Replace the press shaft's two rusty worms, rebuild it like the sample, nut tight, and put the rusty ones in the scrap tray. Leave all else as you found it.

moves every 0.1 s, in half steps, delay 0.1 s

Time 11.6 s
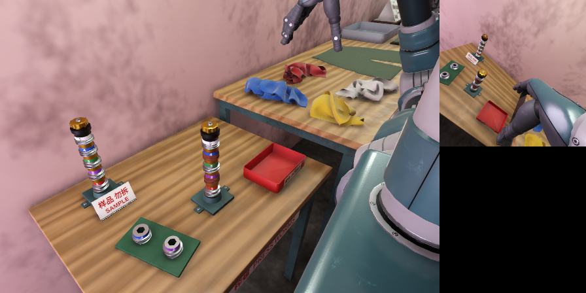C534 R548533402500600500418500558096t515488623i521606624m504606625r487607622l472604602e610553386

R499498498
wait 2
R499500496
R499500496501502502500
R497500499
R496500500499504503500
R494502500499504503500
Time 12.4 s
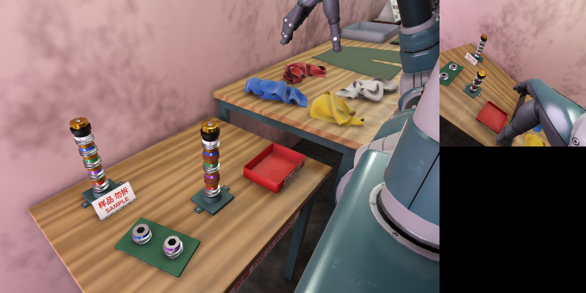C534 R548533402499600500419499559096t515488623i521606624m504606625r487607622l472604602e611554386

R494502500500504504500
R494502502500504504500
R493500503498504505500
R490500502498506505500
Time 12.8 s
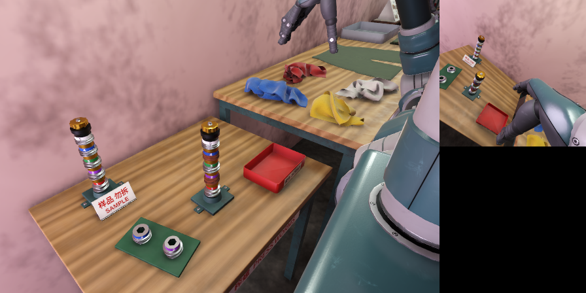C534 R547533403496600499421497561096t515488623i521606624m504606625r487607622l472604602e611554386

R490500502498506505500
R488502502500506506500
R488502502498506507500
R486502503498506507500
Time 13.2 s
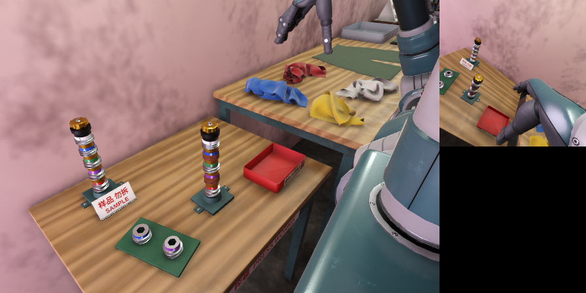C534 R544534404492600498424495564096t515488623i521606624m504606625r487607622l472604602e611554386

R484502504498506507500
R482502504498508507500
R482502504497508510500
R481500505497508510500
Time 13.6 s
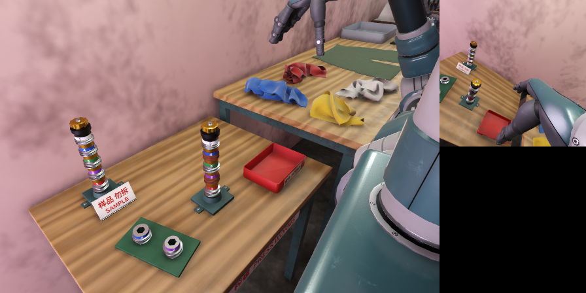C534 R541534405487599497427492568096t515488623i521606624m504606625r487607622l472604602e612555386

R478500504497506510500
R475500503497506510500
R475500503497506510500
R475498503497508510500
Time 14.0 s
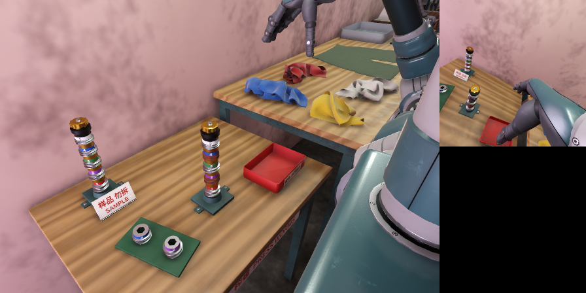C534 R536534407480598496431489571096t515488623i521606624m504606625r487607622l472604602e612555386

R473498502499506509500
R468496501500506511500
R468496499498506511500
R468494499498506511500
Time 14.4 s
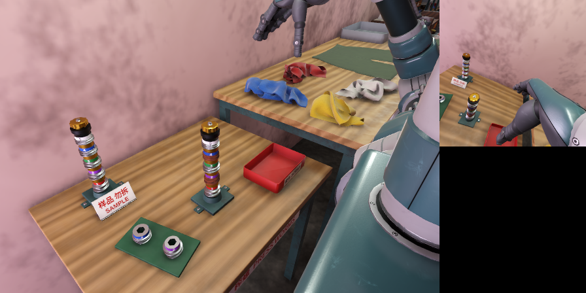C534 R530534408473596495435485575096t515488623i521606624m504606625r487607622l472604602e611555386

R468494499500504511500
R465492498500504511500
R464492496497504510500
R464492494497504510500
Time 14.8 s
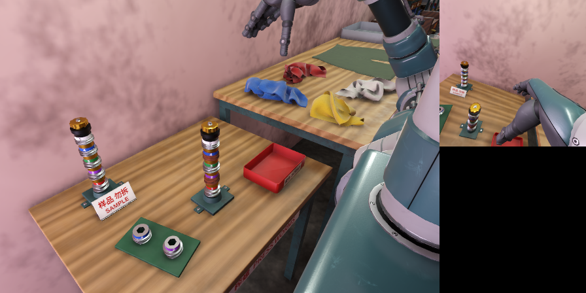C534 R523533408466594495439482577096t515488623i521606624m504606625r487607622l472604602e610554387

R461496493496504508500e489494506
R459502492494504507500e488490507
R455510489491504504500e486488507
R453516488487502500500e486482509
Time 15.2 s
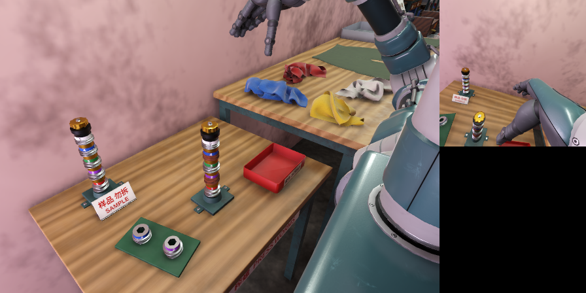C534 R515532407461592492442482579096t515488623i521606624m504606625r487607622l472604602e607551389

R451522484486502497500
R448524481487500494500
R449526478486502492500
R450524476488502490500e475464507
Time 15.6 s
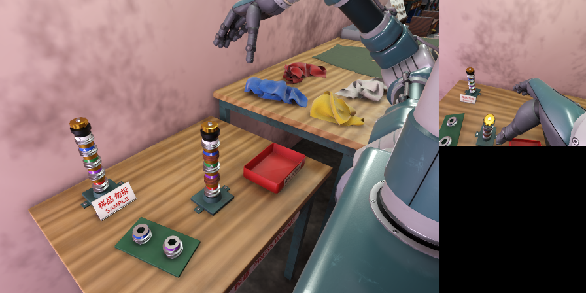C534 R505537405463592484442491581096t515488623i521606624m504606625r487607622l472604602e603547391

R452522475489502489500
R454518474493504488500
R454518474493504486500
R461518476495506487500
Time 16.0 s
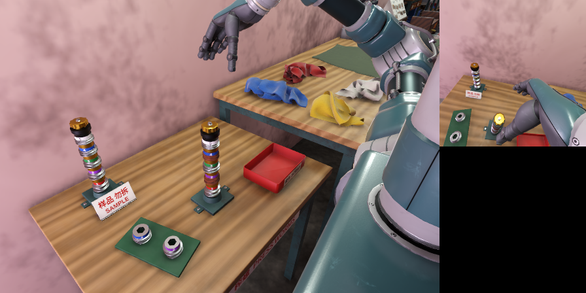C534 R495542400470593478443501582096t515488623i521606624m504606625r487607622l472604602e597539393

R466516478497506486500
R471514479501508487500
R474512482503508486500
R477510485503510486500
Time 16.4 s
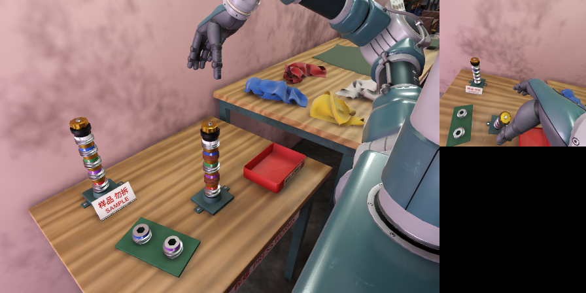C534 R489545396479595478448508585096t515488623i521606624m504606625r487607622l472604602e589532395

R481508488504510488500
R486508490506512487500
R492508495507512489500e399608549
R495504498507512489500e427578538
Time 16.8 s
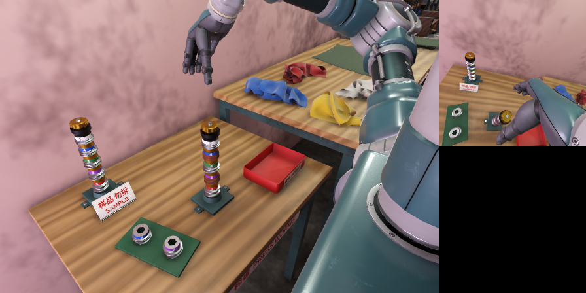C534 R485547395486597482455510589096t515488623i521606624m504606625r487607622l472604602e582526395

R498504507507516489500e442550528
R502496510507518491500e474490505
R505504502509516490500e495470493
R507496502510514492500e500466489
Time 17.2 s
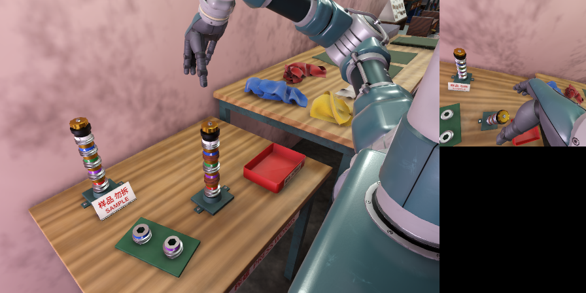C534 R485548397491599487464509593096t515488623i521606624m504606625r487607622l472604602e572532399

R507498506508514493500e500468489
R505498509508512493500e503472490
R508498510506512493500e503476490
R509496507507512495500e503478490
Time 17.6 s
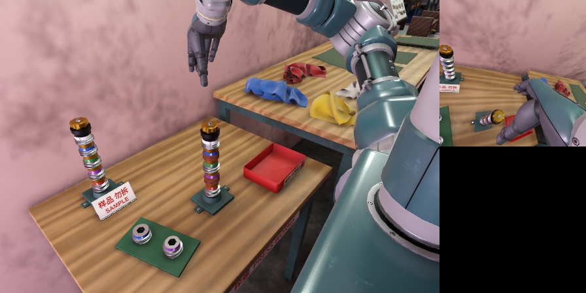C534 R486548398496600493473505596096t515488623i521606624m504606625r487607622l472604602e572525397

R509496507507510495500e505480492
R508494505507508495500e504482492
R508496505505508496500e504486494
R508496504504508499500e504490494
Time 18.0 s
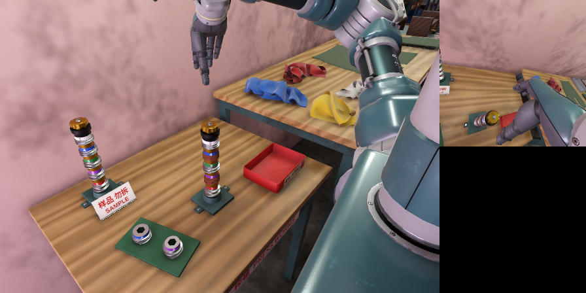C534 R488548401499600498480502598096t515488623i521606624m504606625r487607622l472604602e572521395

R505498502504506499500
R504498500
R502498499502502499500
hold
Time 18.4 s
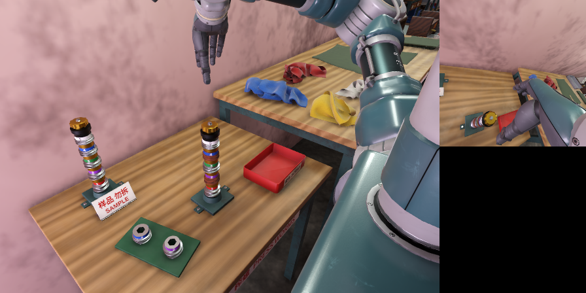C534 R489547402500600499483501599096t515488623i521606624m504606625r487607622l472604602e572519395

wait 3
R500498496
R499496492
hold
hold
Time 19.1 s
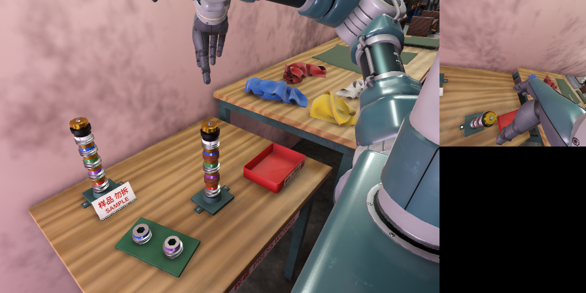C534 R489547402500600500484500599096t515488623i521606624m504606625r487607622l472604602e572519394

hold
R501500497
R501510497e503514501
R500526496e503530501
R500542496e503544501
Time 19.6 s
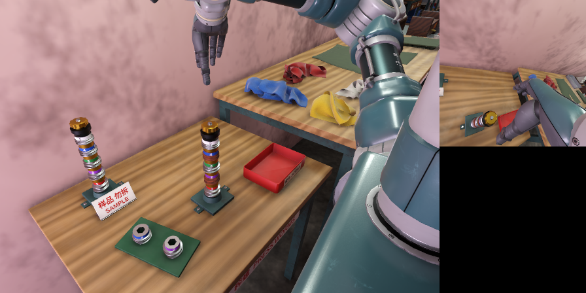C534 R489549401500600500484500599096t515488623i521606624m504606625r487607622l472604602e572519394

R501548497e503548501
R501546497e503548501
R501536497e502544499
R500520496e500530500
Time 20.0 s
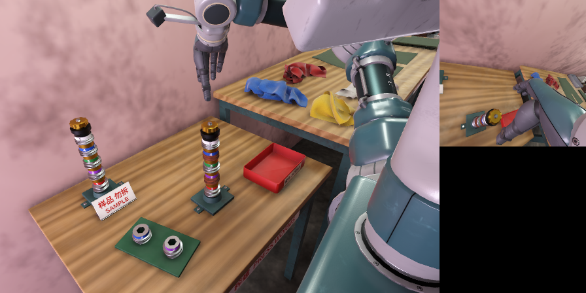C534 R489558401500600500484500599096t515488623i521606624m504606625r487607622l472604602e572528395

hold
hold
hold
hold
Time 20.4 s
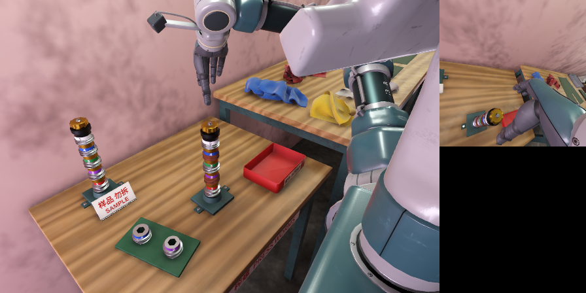C534 R489560401500600500484500599096t515488623i521606624m504606625r487607622l472604602e572531394

hold
Ri499500500m500496500
Ri497500500m500476497r500484501l500495502
Ri496500500m501449480r500456492l502471507
Ri495500500m502444456r502437465l506442492
Rm502464456r503450448l507440464
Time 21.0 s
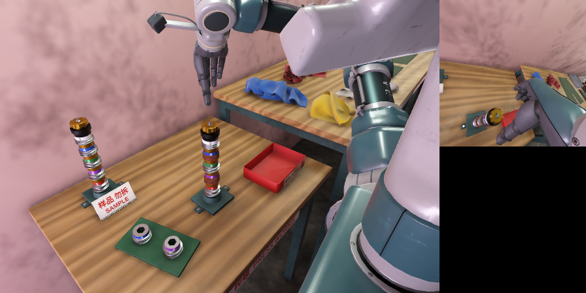C534 R489560401500600500484500599084t515488623i518605624m505569616r487577620l473587608e572531394

Rm501486471r503476456l505464455
Rr501496478l501491465
Rm500499495l500500487
Rr500501496l501500495
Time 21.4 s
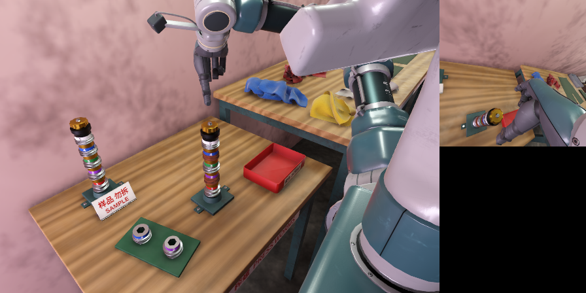C534 R489560401500600500484500599072t515488623i515605624m506544578r490540570l478539563e572531394

R501500497t500502501i500492502l501500497
R503520497500494500500t500507502i500487502e515506501
R507540497500488500500t500512501i500484501l500501499e528512500
R509544496500486500500t500513501i500488500
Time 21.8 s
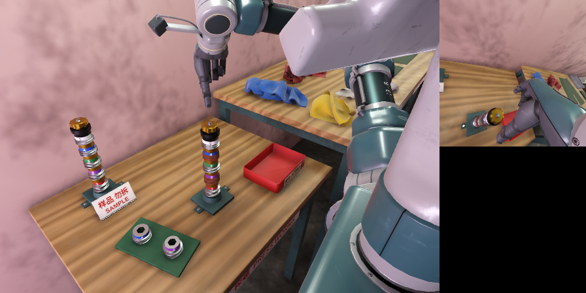C534 R489562401500600500482500598063t515491624i515596626m506544575r490540567l479539560e572532394

R507532495500490500500t500510500i500490500
R502518495502494499500i500495500
R500510496t500503498i500497500
R501504497500498500500t500504500
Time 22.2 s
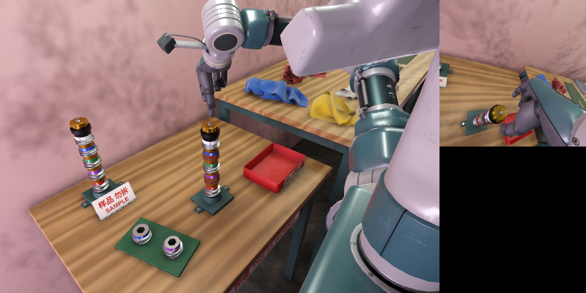C534 R490568401500600500476500597045t515504625i515584626m506544575r490540567l479539560e576534395

Rt500507500i500491499m500499499r500500499l500500499
Rt500501500i500499500l500500499
Rt500503500i500501500l500499500
Rl500500501
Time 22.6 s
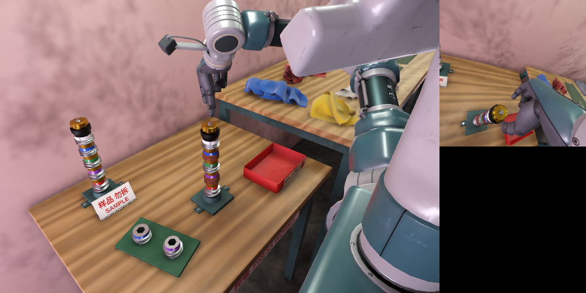C534 R491569401500600500475500597038t515508625i515580625m506543574r490540566l479539559e577535395

hold
hold
R501498497
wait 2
R504524499
R508548499
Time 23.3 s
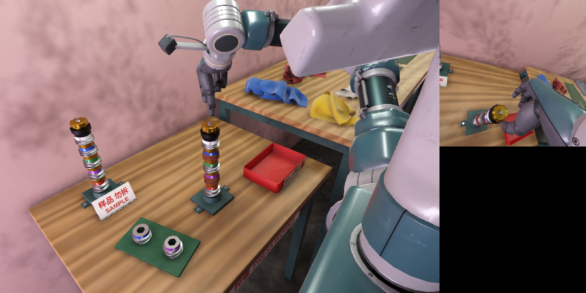C534 R491569401500600500475500597038t515510625i515583625m506543574r490540566l479539560e577535395

R508562499
R505556496
R500542496
R500526496
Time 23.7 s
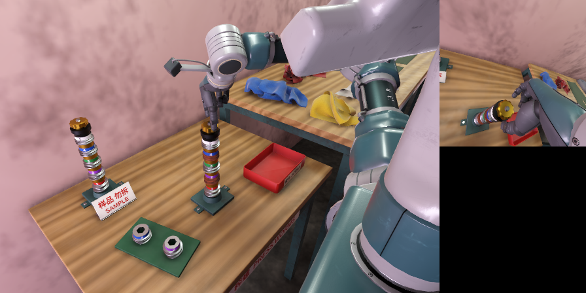C534 R492580401500600500475500597038t515510625i515583625m506543574r490540566l479539560e579539396

R501512497
R501506497
hold
R499500498
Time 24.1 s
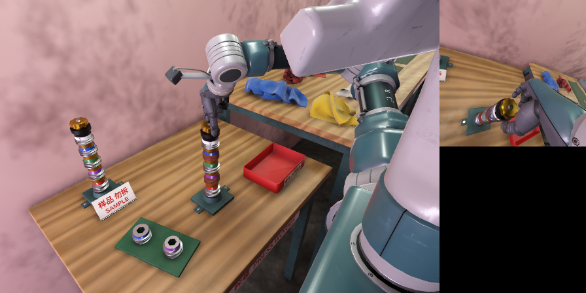C534 R492583401500600500475500597038t515510625i515583625m506543574r490540566l479539560e579540396

hold
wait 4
Re501512502
Re501516502
R501498497e502518499
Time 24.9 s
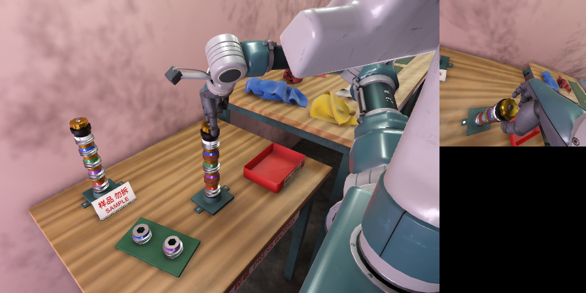C534 R492583401500600500475500597038t515510625i515583625m506543574r490540566l479539560e579540396

Re501516497
Re501520497
Re500522496
Re500524496
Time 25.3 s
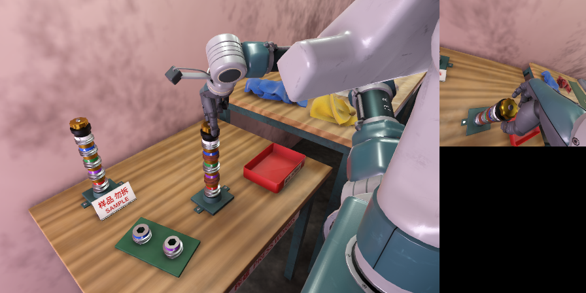C534 R492583401500600500475500597038t515510625i515583625m506543574r490540566l479539560e579543396

R501496497e499524496
Re499524496
Re498526494
Re498528494
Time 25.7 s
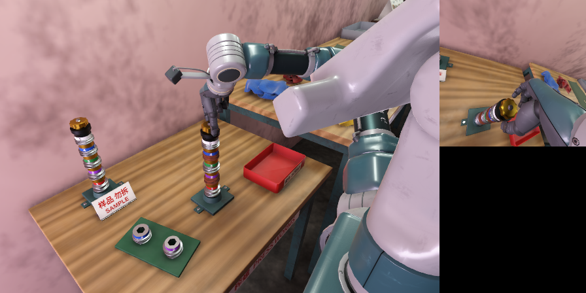C534 R492583401500600500475500597038t515510625i515583625m506543574r490540566l479539560e578548395

Re496528495
R499496496e496526495
Re495526493
Re495528493
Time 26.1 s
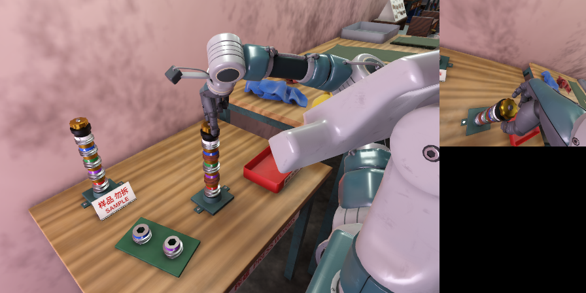C534 R492583401500600500475500597038t515510625i515583625m506543574r490540566l479539560e577553394

Re495530493
Re495530493
R501498497e495530493
Re495528493
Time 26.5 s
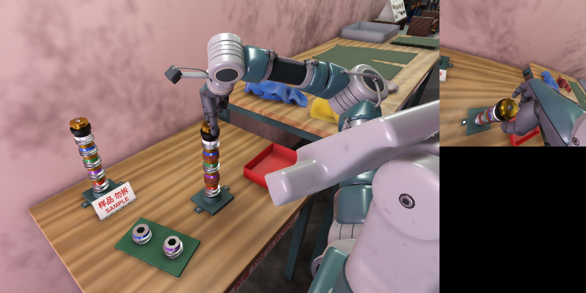C534 R492583401500600500475500597038t515510625i515583625m506543574r490540566l479539560e576558393

Re495526491
Re493528492
Re493528492
Re493528492
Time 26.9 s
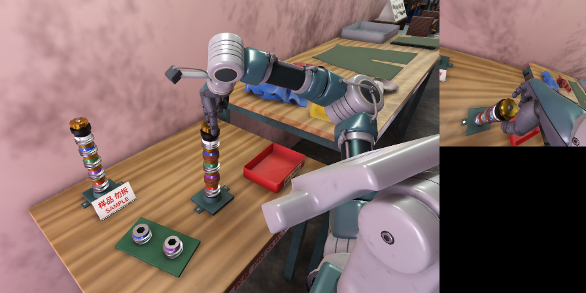C534 R492583401500600500475500597038t515510625i515583625m506543574r490540566l479539560e575563391

R501500497500502500500e493528492
Re492528490
Re492526490
Re493522492
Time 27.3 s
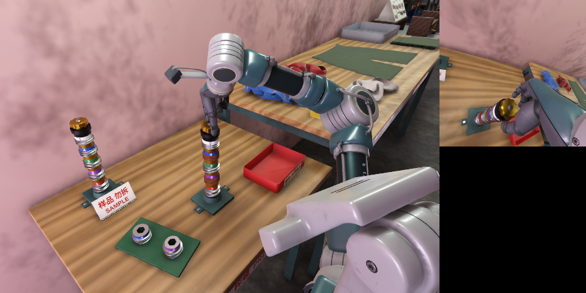C534 R492583401500600499475501597038t515510625i515583625m506543574r490540566l479539560e573568389

Re496518495
Re497516497
Re499514496
hold
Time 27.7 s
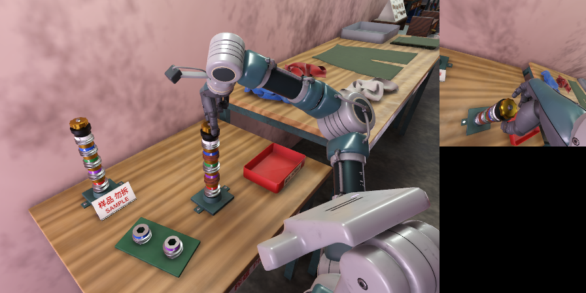C534 R492583401500600500475501597038t515510625i515583625m506543574r490540566l479539560e571572388

Re499508498
hold
hold
hold
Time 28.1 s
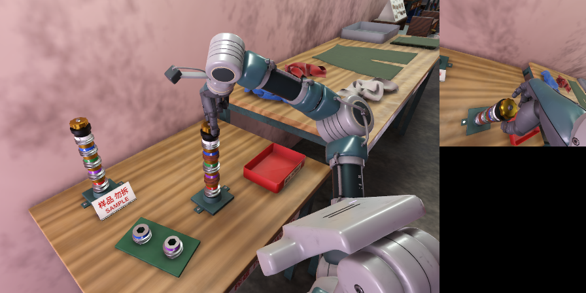C534 R492583401500600500475501597038t515510625i515583625m506543574r490540566l479539560e571573387

hold
R499502496t500502500i500497500
R497504497t500504500i500495500e506498498
R499504496i500495500
Rt500504500i500495500
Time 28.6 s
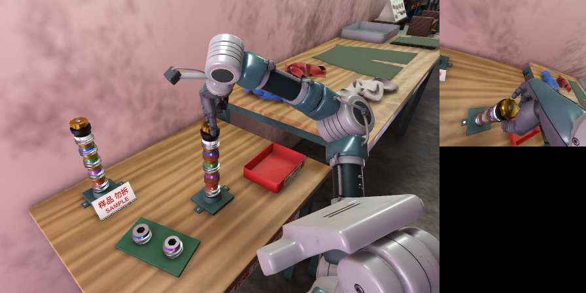C534 R491584401500600500475500597034t515512625i515580625m506543574r490540566l479539560e571573387

Rt500503500i500495500
R499500498t500504500i500495500
Rt500504500i500495500
Rt500504500i500495500
Rt500499500i500495500
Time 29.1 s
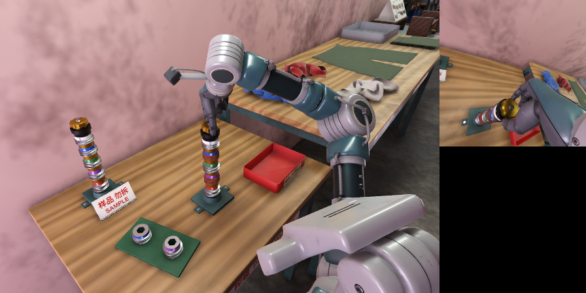C534 R491584401500600500475501597027t515516625i515573625m506543574r490540566l479539560e571572386

Rt500502500i500499500
Rt501511498i501491498m500501499r500500499l500500498
R501500497500498500500t502520496i502484496m500500497r500500497
R503500497503484501500t502525494i503478493l501500497e519504499
R503498497503468501500m500500497r500500497e533506498
R504498499501450502500t501525494i502477493m500500497r500500497l501501497
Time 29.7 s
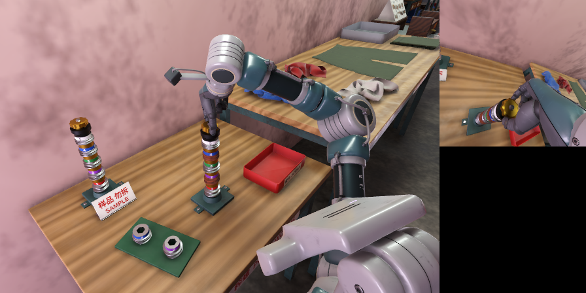C534 R491584401500600500472500596024t516518624i516571625m506543571r490540564l479539558e572573386

R501500497500436500500t500524494i502477493m500500497
R501500497500418500500m500500497r500500497l500500498
R501500497500406500500m500500497r500500497l500500498
R501500497498404501500
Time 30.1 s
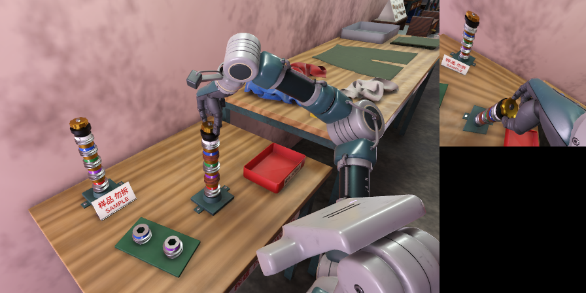C534 R491584401500600500435500576023t517519624i514571625m506543568r491540561l479540555e579577388

R503500497500412500500t498523494m500500497r499501497l500501498
R503500497500442500500
R503500497500474500500
Rt497522495m500501499r500501499l500501498
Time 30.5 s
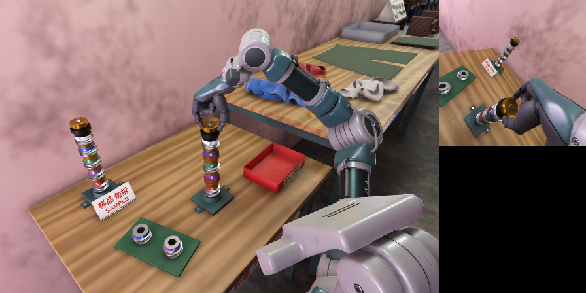C534 R491583401499600500404499529023t517520624i514572625m506543564r490541557l479541553e581583391

hold
hold
Rt499511498i502487498
R506500498t501500500i500500501m500499500r500499500l500499501
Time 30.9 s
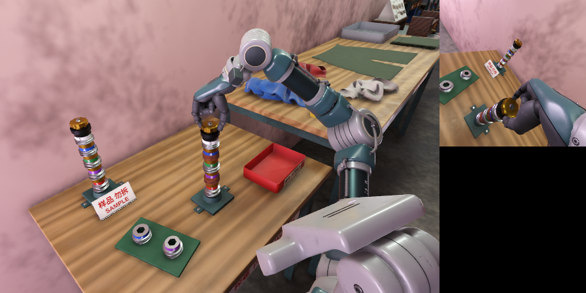C534 R491583401499600500404499527023t516520624i514572625m506544563r490542556l478542551e581584391

R507500497t501499500i500501500
R509502496t500498500i500501500
R511502496t500497500i500500499
R513500495t500496500i500500499
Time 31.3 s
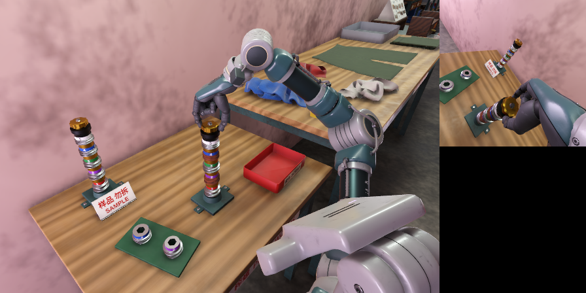C534 R492583401499600500404499527026t517519624i514577626m506543563r490541557l478541552e582584391

R517498494t500492500i501505499m500500504r500499502l501499503
R517498489t499493500i501504500m500500506r500501505
R515498473i502502500m500499507r500500505
R514498458m500500506r500500503l500501504
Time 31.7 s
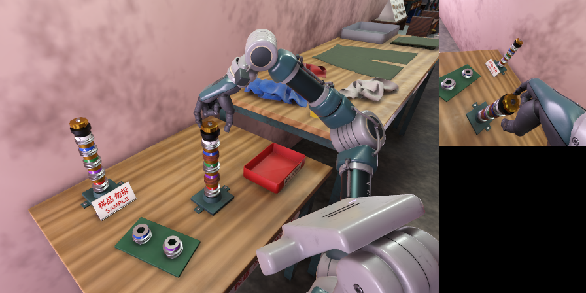C534 R495584400499600500404499527038t516512624i514587625m506543567r490540559l478540554e584585391

R523498457i502494500m500501505r500500502l500500503
R536496470i501490501r500500502l500500503
R544498497i500487500r500500502
R544498520i499485500m500500501r500500502l500500501e517526506
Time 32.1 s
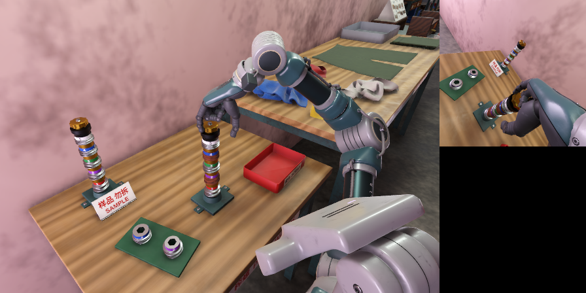C534 R498583393499600501404499526043t515510624i517593625m506544573r490541563l478540558e587586390

R531500544i498485500r500500502l501500501
R516502560i495489500r500500502
R491504557i495501500
R468504535i496508501l500499501
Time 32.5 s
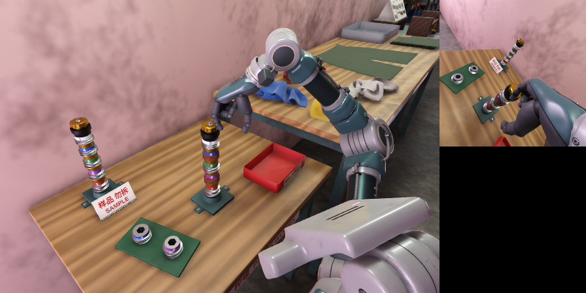C534 R505583399498600500403498526032t515510624i519570624m506544574r490540565l479540559e589590391

R456502508i496510501
R456500485i497513501
R464500462i498512500
R477498444i500508500
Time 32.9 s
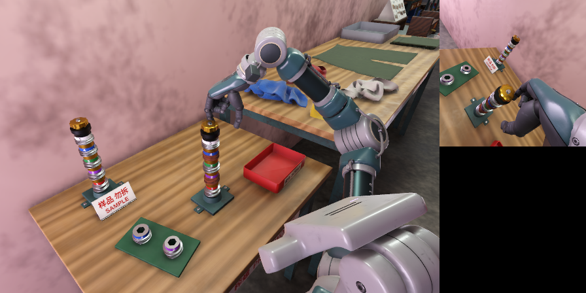C534 R499583404499600500404499528036t515510624i513579625m506544574r490540566l479539560e585586391

R500496442i501501500
R521496454i502496500
R538496475i503492500
R545498496i502489501
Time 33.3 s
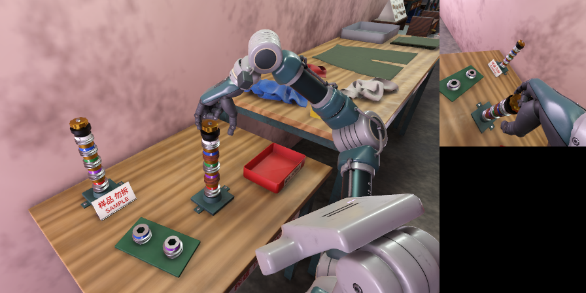C534 R496583394499600501404499527044t515510624i513594625m506544574r490540566l479539560e585585391

R542498521i500485501
R534498541i497483500
R515500558i493484499e498512505
R497502565i489488499e486506507
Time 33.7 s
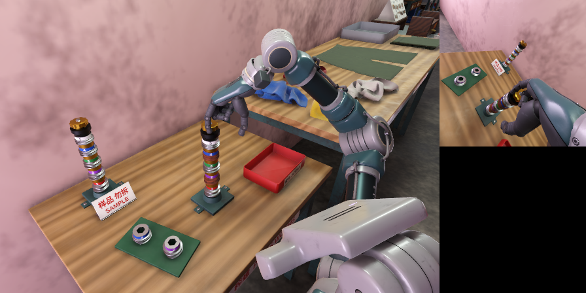C534 R503582394499600500403499523040t515510624i525586626m506544574r490540566l479539560e589588390

R473506547i493504500
R456502512i496507501
R457496482i500508501
R464496462i500510501
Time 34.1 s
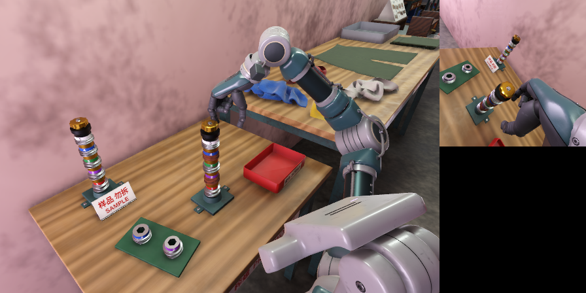C534 R501583404499600500404499527033t515510624i514573624m506544574r490540566l479539560e586587392

R482496447i501508500
R500496442i503501500
R523496453i504496500
R536496471i503492501
